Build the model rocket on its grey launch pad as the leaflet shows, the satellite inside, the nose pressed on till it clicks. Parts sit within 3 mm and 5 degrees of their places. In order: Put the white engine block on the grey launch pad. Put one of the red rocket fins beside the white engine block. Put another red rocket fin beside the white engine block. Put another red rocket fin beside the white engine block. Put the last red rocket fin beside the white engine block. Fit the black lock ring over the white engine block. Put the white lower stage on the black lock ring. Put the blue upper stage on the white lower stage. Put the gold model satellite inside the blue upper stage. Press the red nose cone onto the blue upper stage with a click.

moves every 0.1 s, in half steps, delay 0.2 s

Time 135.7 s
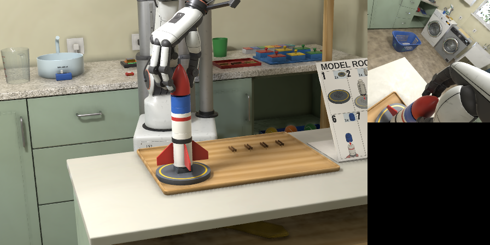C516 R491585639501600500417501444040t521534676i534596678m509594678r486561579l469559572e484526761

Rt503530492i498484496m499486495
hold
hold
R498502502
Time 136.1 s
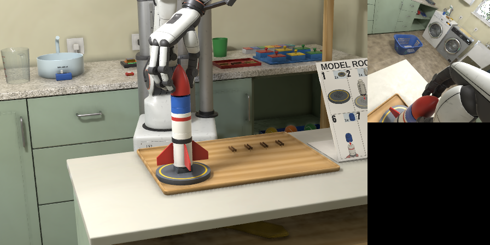C516 R491585638503600497417501444040t521533677i534596678m508594678r486561579l469559572e484526763

R498506502
R498510502
R498512502t503533491i498483495m500485494
R498518502t503537489i498481495m500483494
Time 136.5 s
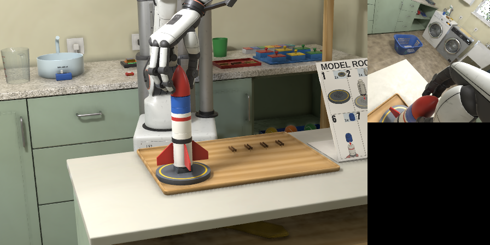C516 R491586638503600497417501444040t522533677i534596678m508594678r486561579l469559572e484526763

R500522502t503541487i497479494m500481493
R500526502t503543485i497478493m499481492
R500528502t504543485i497479494m499480492
R500530502
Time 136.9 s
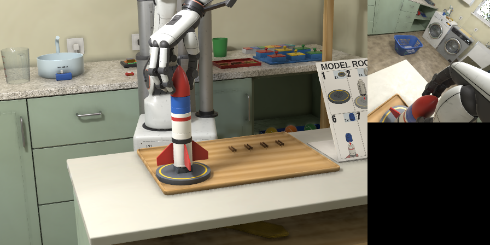C516 R491586638504600496417501444040t522534676i534596678m509594677r486561579l469559572e483526763

R500532502
hold
hold
R498524502504502502500
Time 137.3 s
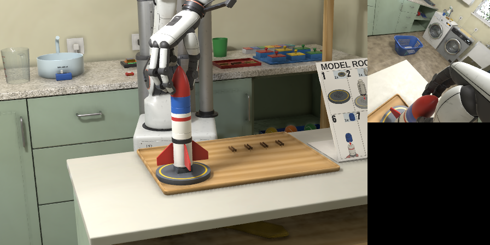C516 R491586639504600495417501444040t522534676i534596678m508593677r486561579l469559572e483526763

R500514502
R500506500
R500498502
R498492502
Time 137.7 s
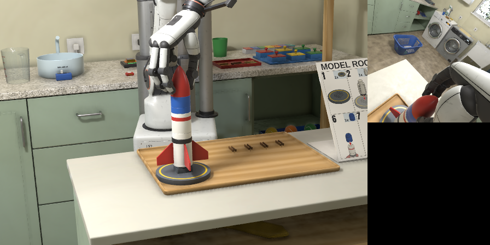C516 R491586639503600497417501444040t522534676i534596678m508593677r486561579l469559572e484526763

R498488502
R498488502t503536489i498482495m500483493
Rt502530492i498485496m500486495
hold
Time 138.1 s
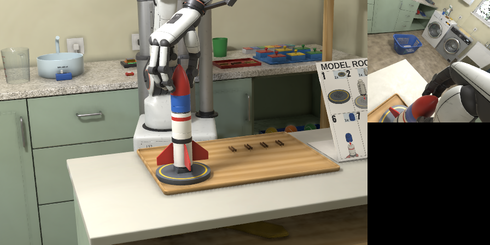C516 R491584639503600497417501444040t522534676i534596678m508594678r486561579l469559572e484526762

hold
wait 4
R498504504
R498508504
R498506502
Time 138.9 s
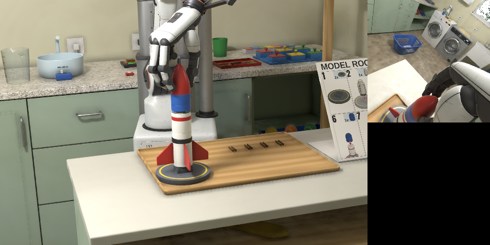C516 R491584639503600497417501444040t522533676i534596678m509594678r486561579l469559572e484526762

R498504502
R498502502
Rt503535489i498483495m499484493
Rt504539488i498481495m499482493
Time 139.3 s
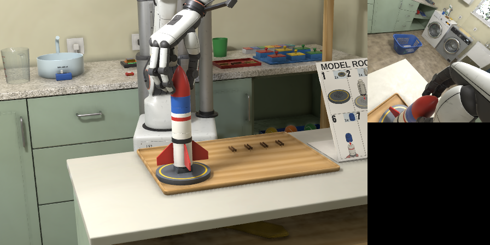C516 R491586639503600497417501444040t522533676i534596678m509594678r486561579l469559572e484526763

Rt504543486i497479494m499480492
Rt503533491i498484496m500485494
Rt501511498i499495499m500495498
R498500502t500499500i500501500m500501500
R498498502t500499500i500501500m500501500
R500494502t500498500i500502500m500502500
R500480502t500498500i500502500m500502500
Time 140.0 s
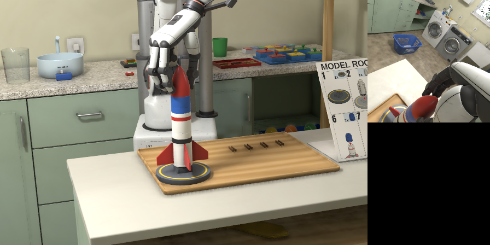C516 R491586639503600497417501444044t522531677i534598678m508595678r486561579l469559572e484526763

R498462502t500495500i500506500m500507500r500499502l500499502
R498442502t500491500i500510500m500513500
R498428502t500487500i500515500m500517500r500497508l501497507
R499418506t500485500i500516500m500518500r500498505l501498505
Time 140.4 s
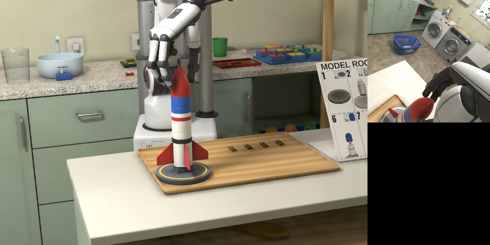C516 R491578639503600497417501444056t522526677i534604678m508603678r486560581l468559573e484526762

R498416516t500488500i500513500m501514500r500498509l501498508
R496428539r500499507l501499506
R492446561t500498500r500499506l501499505
R491460573
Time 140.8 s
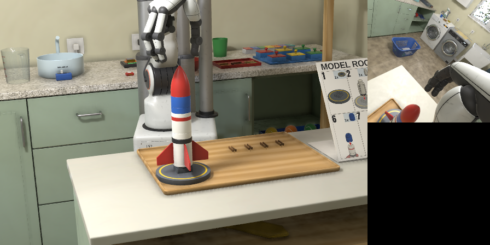C516 R491561642503600497417501445089t522511677i534621678m509622678r486558590l469556582e484526762

R491472575r500500502l501500501
R492480565r500500501
R495484553
R497490530
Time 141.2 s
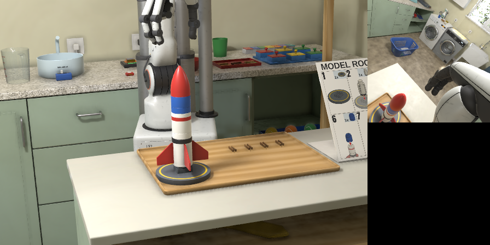C516 R490554657503600496417500444090t521511677i534622678m509622678r486557594l470555584e480523776

hold
R498502500
hold
hold
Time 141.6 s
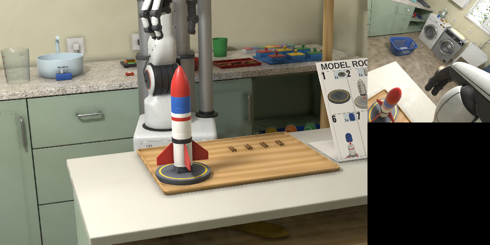C516 R489553661503600497417501444090t521511677i534622678m509622678r486557594l470555584e479523778

hold
hold
hold
hold
